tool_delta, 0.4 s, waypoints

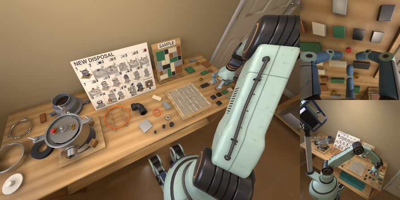R 463 595 518, -1 100 1, -100 -1 -4, 34, tips 0 -28 133, 20 12 132, -20 12 133. Base. Camera 637, 0 83 55, 100 0 0

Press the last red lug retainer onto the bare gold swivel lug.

R500499500500500499494t500506500i500500500m501499499
